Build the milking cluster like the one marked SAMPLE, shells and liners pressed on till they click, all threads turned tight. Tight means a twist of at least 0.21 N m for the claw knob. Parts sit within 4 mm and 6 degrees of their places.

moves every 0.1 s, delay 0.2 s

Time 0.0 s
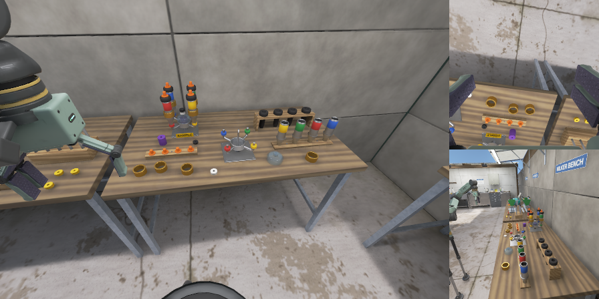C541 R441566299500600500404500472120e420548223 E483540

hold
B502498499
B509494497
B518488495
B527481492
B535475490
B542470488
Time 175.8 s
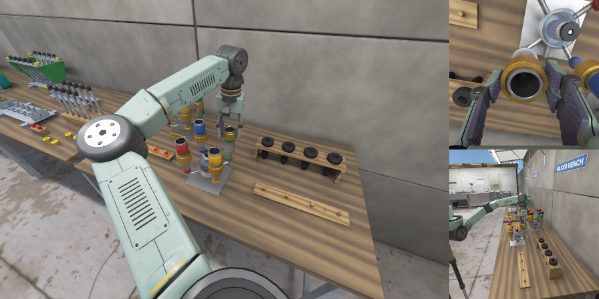C543 R509603380500600500402500522055e451561313 E508542

R500519499
R500515500
R500508500
R500505500
hold
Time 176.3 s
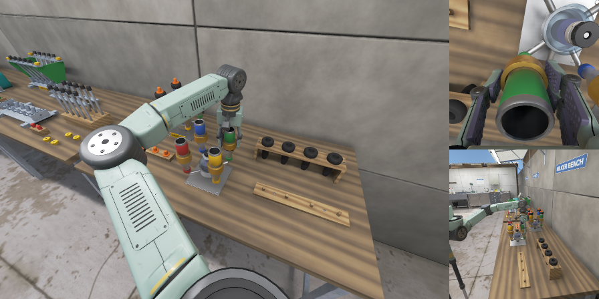C543 R509614380500600500402500522055e449567313 E508542

hold
hold
R500500500500500500523
hold
hold
hold
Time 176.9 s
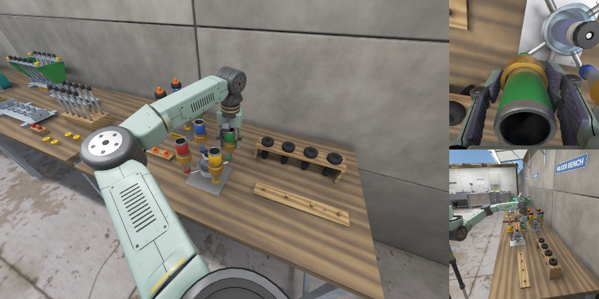C543 R509615380500600500402500522055e448568313 E508542

hold
hold
R500497500
R500491500
R501481503
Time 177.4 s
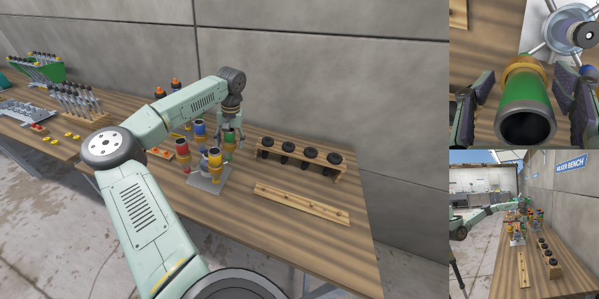C543 R509615380500600500402500522078e448568313 E508542

R503471507
R506469514
R510474522
R515484528
R523494534
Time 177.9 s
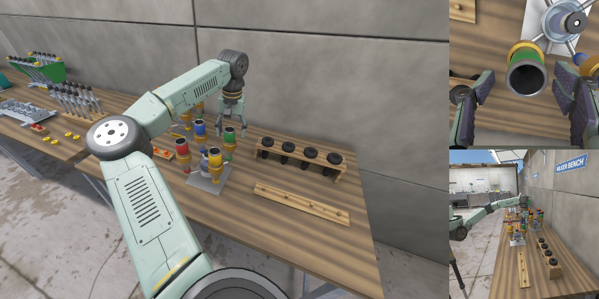C543 R510603384500600500402500522078e453562315 E508542

R530503534
R538511531
R543516522
R547519513
R546521503
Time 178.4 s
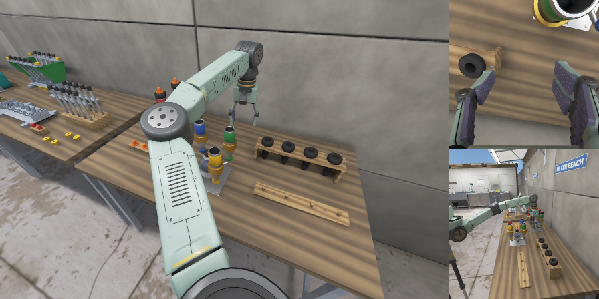C543 R526603400500600499402500522078e473561327 E508542

R545522495
R539522491
R530520491
R520517492500501500500
R511512495
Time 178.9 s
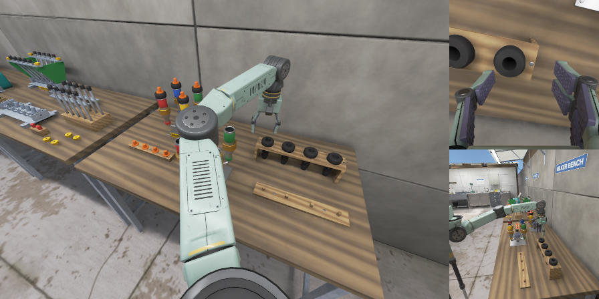C543 R548614400500600500402500522078e488566332 E508542

R505508498
hold
hold
hold
R500505500
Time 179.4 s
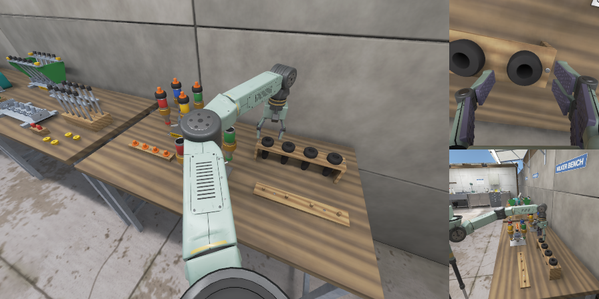C543 R552618398500600500403500523078e490569333 E508542

R500511500
R499515500
R500515500
R500512500
R500508500
hold
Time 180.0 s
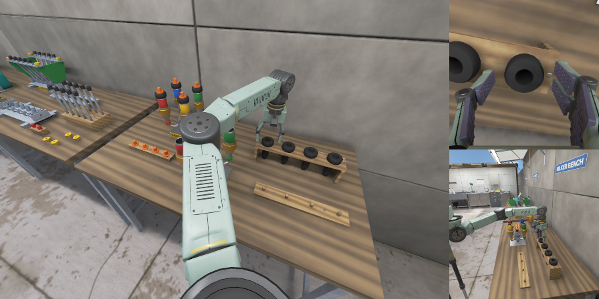C543 R552624398500600500403500523078e489572334 E508542

hold
hold
R500500500500500500465
hold
hold
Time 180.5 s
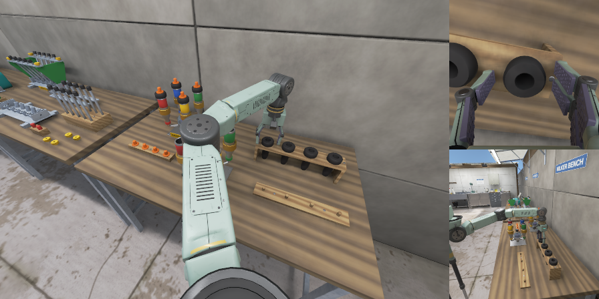C543 R552626398500600500403500523078e489573334 E508542

hold
hold
hold
hold
hold
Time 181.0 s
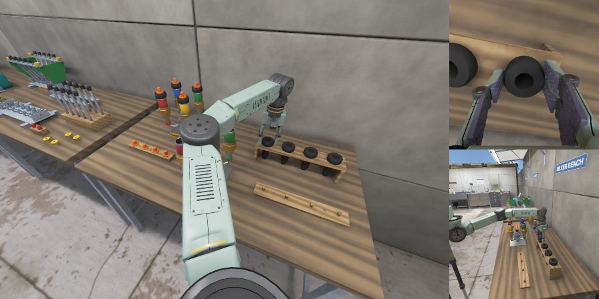C543 R552626398500600500403500523051e489573334 E508542

R500497500
R500490500
R500480500
R500471500
R500466500500500499500
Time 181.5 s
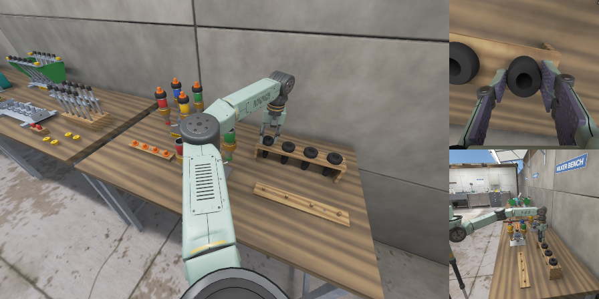C543 R552623398500600500403500523044e489572334 E508542

R500465499
R500465500
R501463500
R499459500
R496452498
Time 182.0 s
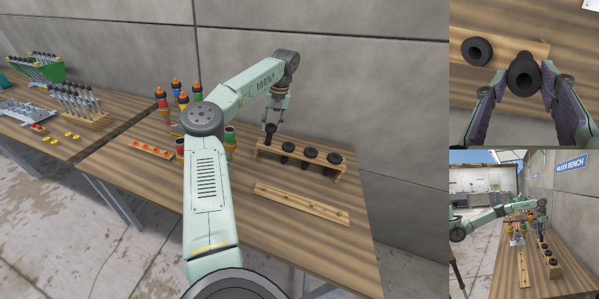C543 R552605398501600500403501523044e492564332 E508542

R490448496500499500500
R483449493500498501500
R475453490500497501500
R468459487500496500500
R461466484500495500500
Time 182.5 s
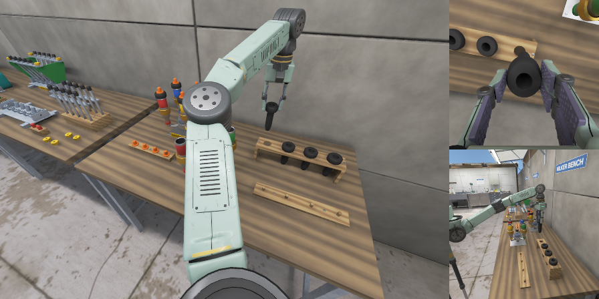C543 R547580396500600500402500521044e496552329 E508542

R455473482500495500500
R454481481500495500500
R450486480499495500500
R450491479499495500500
R450495479499494500500
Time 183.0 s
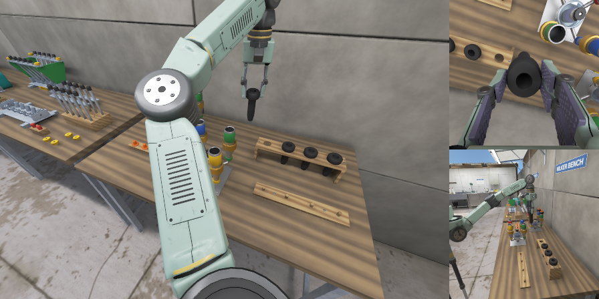C543 R525565387500600501401500512044e479543321 E508542

R449498479499494500500
R447500479499494500500e461500472
R448501479499494500500
R449501479500494501500
R450502479499495500500
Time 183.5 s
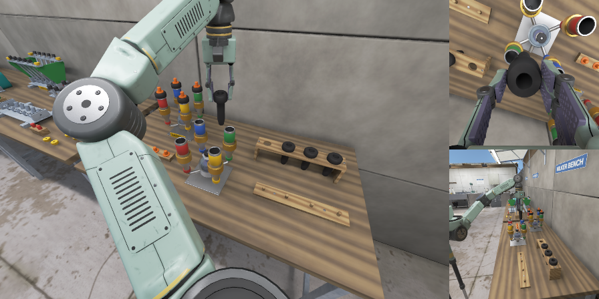C543 R498562376500600501400500502044e457542308 E508542

R449504479499495500500
R454505481499495500500e475503471
R463507485500496501500
R474507489500497501500
R484508493
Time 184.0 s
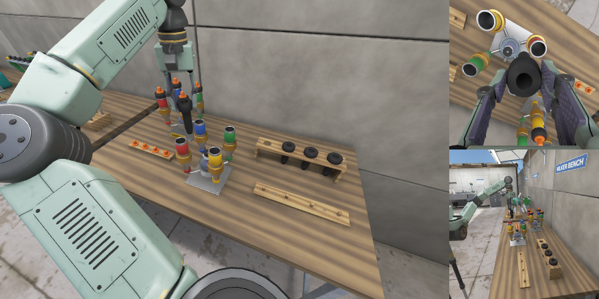C543 R473564365501600500400501492044e441545293 E508542

R493506497
hold
R500501500
hold
hold
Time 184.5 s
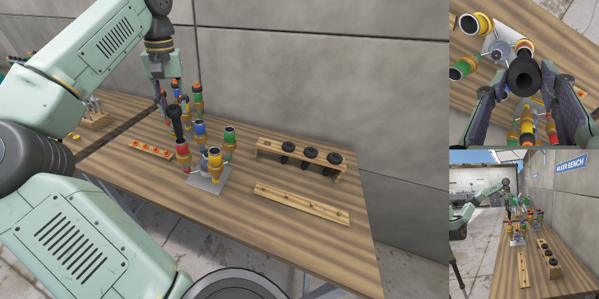C543 R467567363500600501400500490044e436547288 E508542

hold
R500503501
R500507501
R499509501
R499510501
R500512500
R500517500
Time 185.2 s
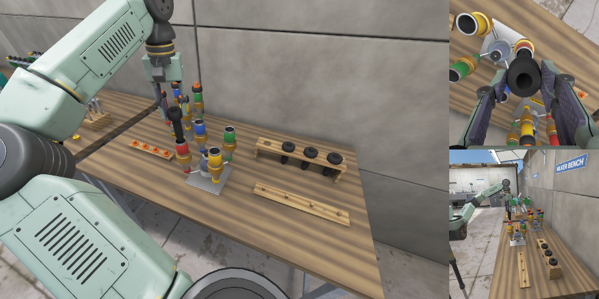C543 R466570363500600500400500490044e435548288 E508542

R500525500
R500531500
R500532500
R500528500e494506494
R500522500e497496491
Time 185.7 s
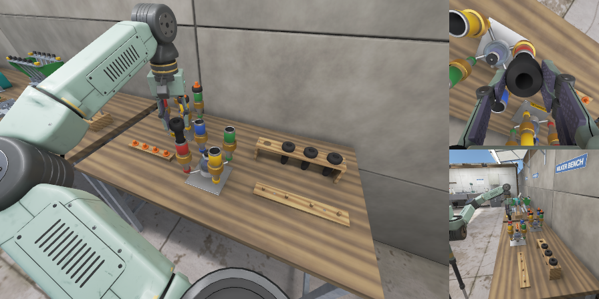C543 R466581363500600500400500490046e432554287 E508542

R500517499e498497493
R500513500e498502497
R500511500
R500508500
R500512500
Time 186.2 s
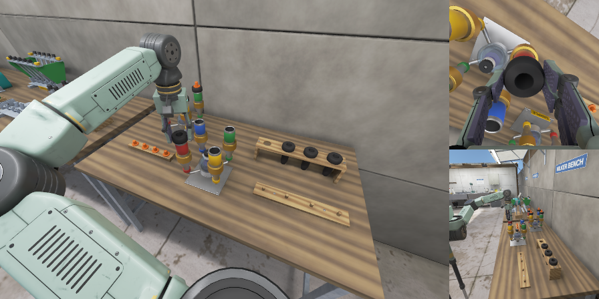C543 R467592363500600500400500490051e430555284 E508542

R499514500499500499500
R500515500
hold
hold
R500511500
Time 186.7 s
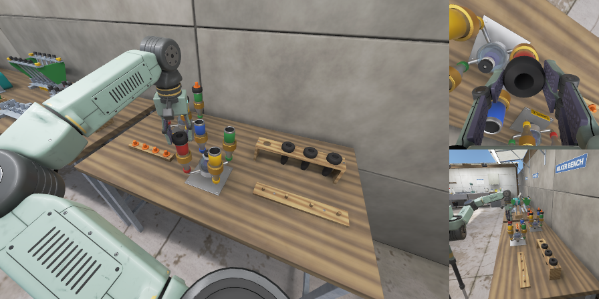C543 R466593364500600502401500490052e429556284 E508542

R500506500
R500503500
R500500500
R500499500
hold
hold
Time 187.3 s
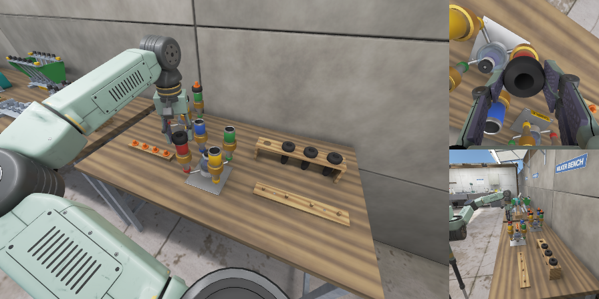C543 R466593363500600501401500490052e429555284 E508542

R500499500499500500524
hold
hold
R500500500500500499500
hold
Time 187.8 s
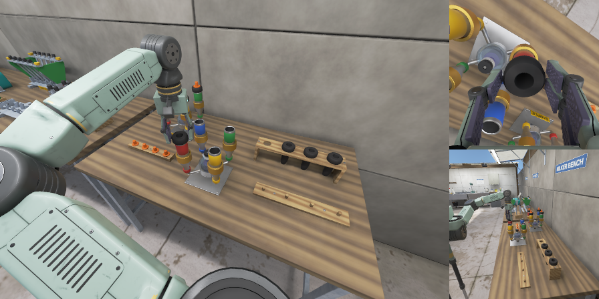C543 R466592363500600500401500490062e430555284 E508542

hold
R500497500
R500490500
R503478501
R508466501500501500500
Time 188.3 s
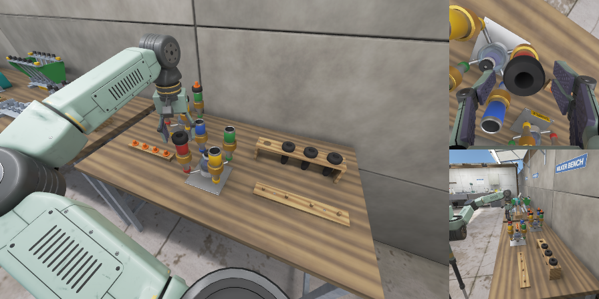C543 R466591363500600500401500490076e430555284 E508542

R515463503500502500500
R523467506500503500500
R533478509500505500500
R543489511500506500500
R548500512500507500500
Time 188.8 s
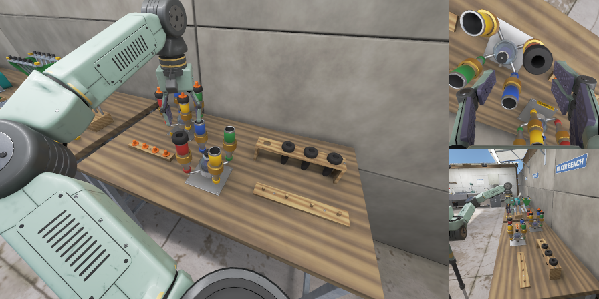C543 R474575365501600500400501493076e436548288 E508542

R551509513500507500500
R552515513500507500500e523500526
R551517513500507500500
R551517512501507500500
R552517513501507500500
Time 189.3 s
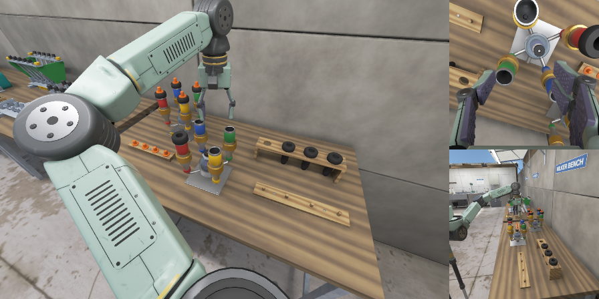C543 R500578371500600499400500506076e447545302 E508542

R551518513500507499500
R550518513500507499500
R549518512500506500500
R551519512501507500500
R550520513501507499500
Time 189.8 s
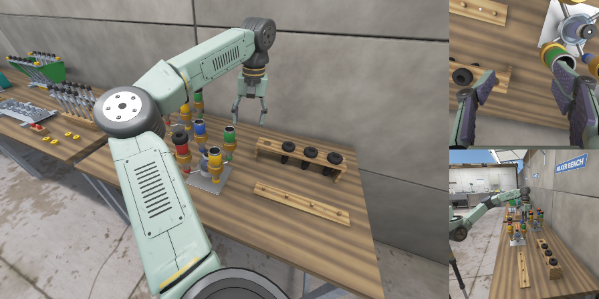C543 R527587378500600499402500519076e463549316 E508542

R549521512501507499500
R549524512500506500500
R547525512501506500500
R544527512501506499500
R541530511501506499500
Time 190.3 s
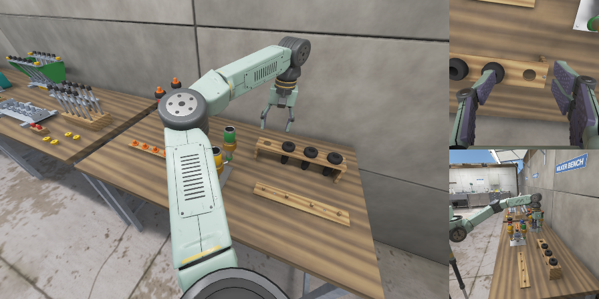C543 R554598384500600499405500530076e483555328 E508542

R535532509501505500500
R526532506500504500500
R514525504
R506518502
R502510501
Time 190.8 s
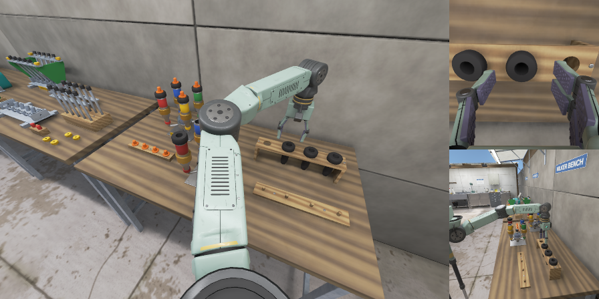C543 R572614389500600499408500539076e501563333 E508542

hold
hold
hold
hold
R500505500
R500511500501501500500
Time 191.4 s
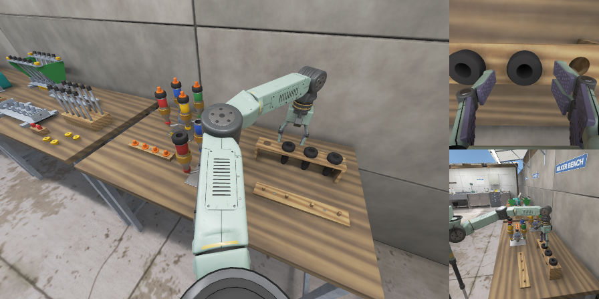C543 R573618389500600499408500539076e502566334 E508542

R500515500
R500515500
R500512500
R500508500
R500504500
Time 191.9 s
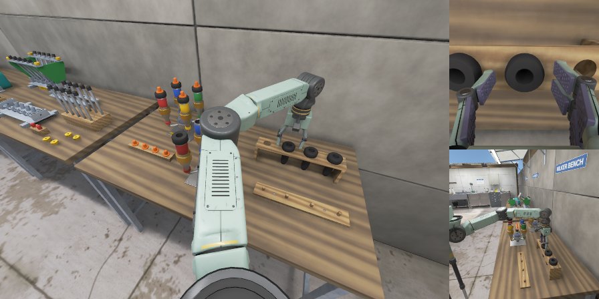C543 R573622389500600500408500540076e501568334 E508542

hold
hold
hold
R500499500500500500467
hold
hold
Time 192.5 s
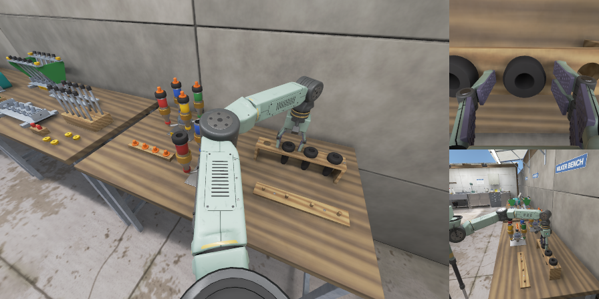C543 R573626389500600500408500540076e500569335 E508542

hold
hold
hold
hold
hold
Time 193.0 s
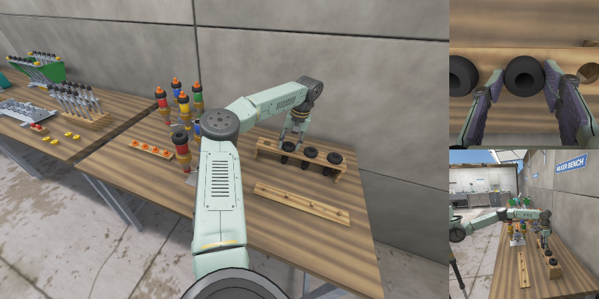C543 R573625389500600500408500540051e500569335 E508542

R500501500
hold
R500497500
R500490500
R500479500
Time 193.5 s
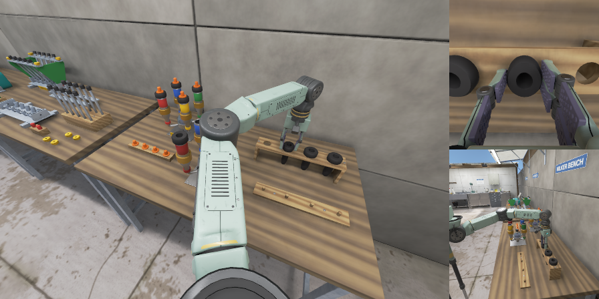C543 R573625389500600500408500540044e500569335 E508542

R500470500
R500465500
R500463500
R500463500
R499462500
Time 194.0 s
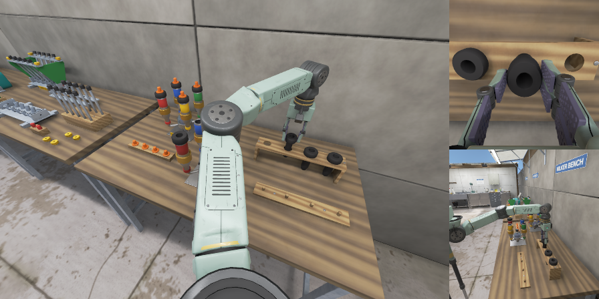C543 R573612389500600500408500540044e502564334 E508542

R495461502500499500500
R487461507500497500500
R474463512500494500500
R463467516500492500500
R455471516500491500500
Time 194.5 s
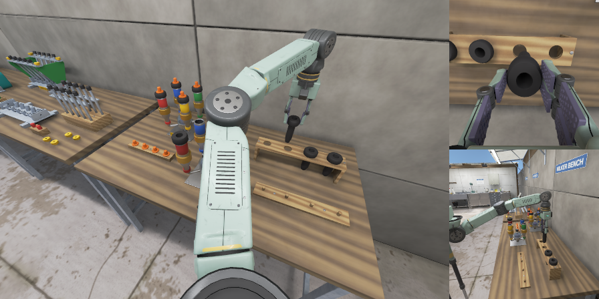C543 R569591391500600500407500537044e505555331 E508542

R451476513500490500500
R448479509500489500500
R446482504500489501500
R444484501500489501500
R445486498500490500500e466489488
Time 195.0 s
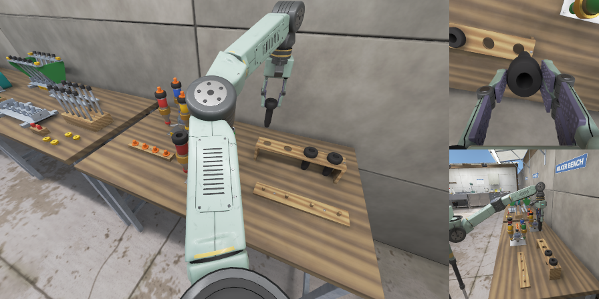C543 R544578398501600500402501520044e497549328 E508542

R444486495499489500500
R445487493499489500500
R446488492500490500500
R445489493500489501500
R444489493500489501500
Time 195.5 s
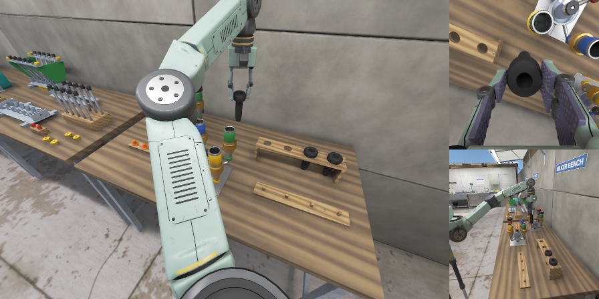C543 R515570396501600500400501500044e479544321 E508542

R447491494500490500500
R449493495500490500500
R457497497499491500500
R469501499499494500500
R481505500500496501500
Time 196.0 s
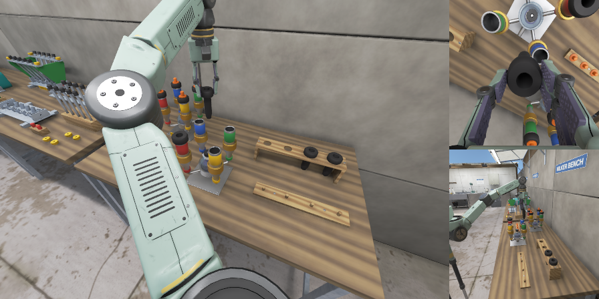C543 R486565392501600501402501481044e465541313 E508542

R491505500
hold
hold
hold
R501503500
R501507500
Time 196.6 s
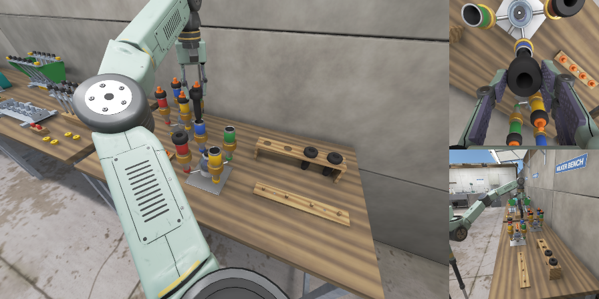C543 R479567392500600500403500476044e461542311 E508542

R500509501
R500510500
R500513500
R500518500
R500525500
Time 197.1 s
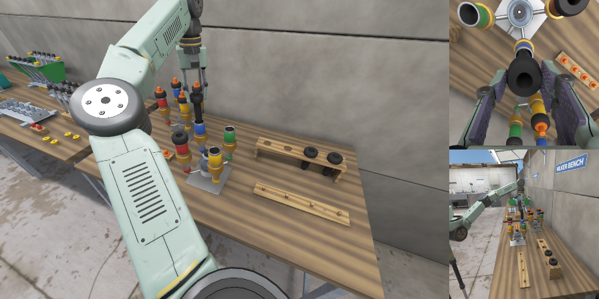C543 R479571392500600500403500476044e459544311 E508542

R500531500
R500532500
R500528500500500499500
R500522500
R499517500
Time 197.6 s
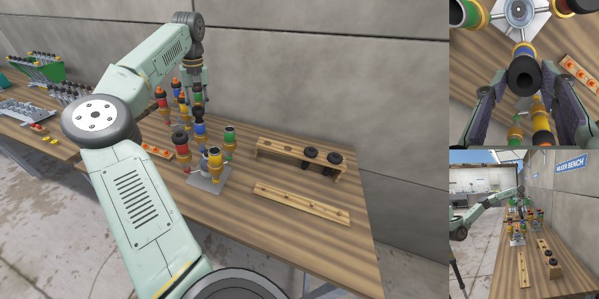C543 R479585392500600500403500476044e453549310 E508542

R500513500
R500511500
R500509500
R500512500
R500515500
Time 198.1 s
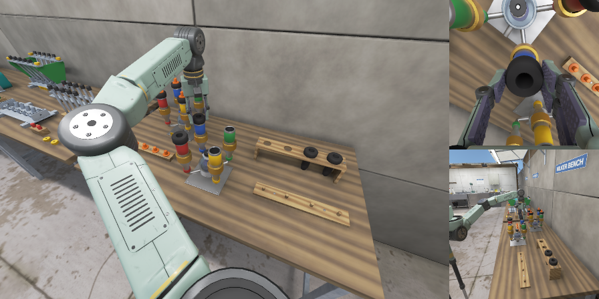C543 R479592393500600501403501476047e450554310 E508542

R500516500
hold
hold
R500511501
R500506501
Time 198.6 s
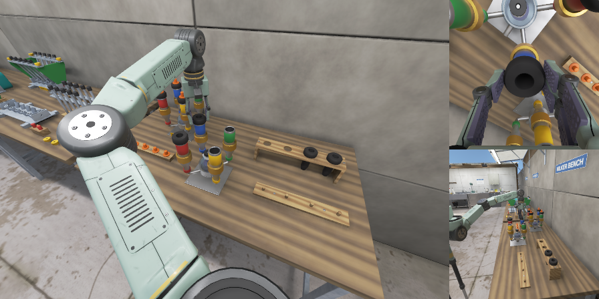C543 R479593393500600502403500476051e450554310 E508542

R500502500
R500499500
R500498500
hold
hold
R500500500
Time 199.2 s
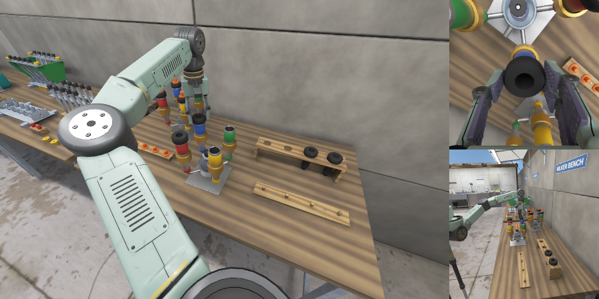C543 R479592392500600500403500476052e450554309 E508542

hold
hold
hold
R500500500500500500524
hold
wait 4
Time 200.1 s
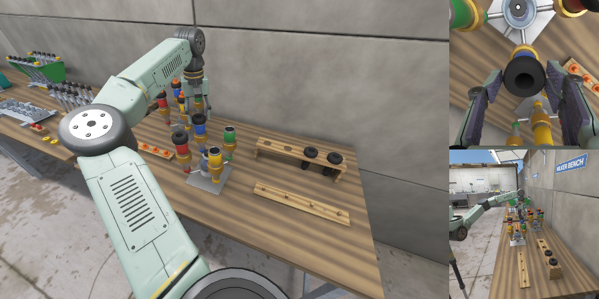C543 R479592392500600500403500476062e450554309 E508542

R500497500
R500490500
R501479500
R504467500500501500500
R508462499500502500500
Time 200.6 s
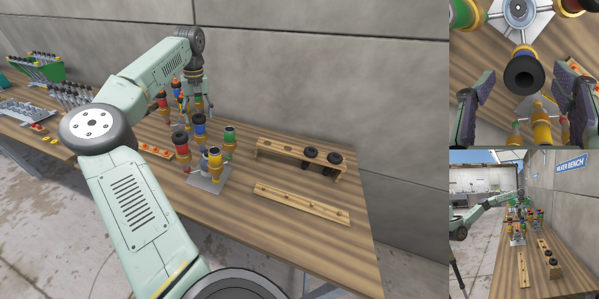C543 R479591392500600500403500476076e451553310 E508542

R514464499500502500500
R521475498500503500500
R528490497500505501500
R536501496500506501500
R544510496500507500500
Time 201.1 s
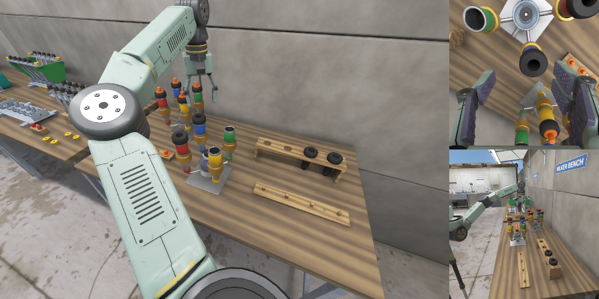C543 R485574392501600500402501479076e458545312 E508542

R549515495500508499500
R551517495499508500500
R553517494499509500500
R552516495500508499500
R553516495500509499500
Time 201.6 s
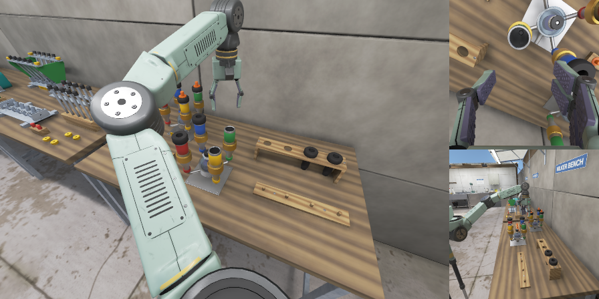C543 R508579389500600500400500492076e464547316 E508542

R552516495500508500500
R552517495500508500500
R553517494500509499500
R553517494500509499500
R552516495501508500500
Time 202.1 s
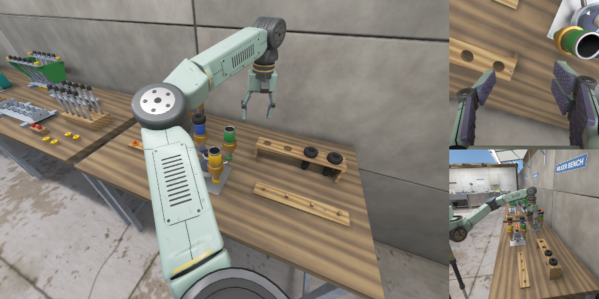C543 R536587387500600500400500507076e476550324 E508542

R552516495501508500500
R552517494500509500500
R551518494500509499500
R551520495500508499500
R549522495500508500500
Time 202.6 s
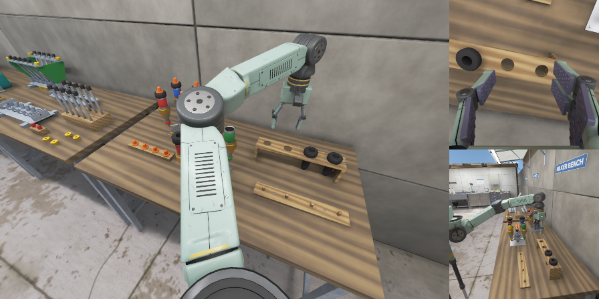C543 R564596383499600500403499523076e494555330 E508542

R547526495500508500500
R540529496501506499500
R528529498501504499500
R517526498
R508519499500501500500
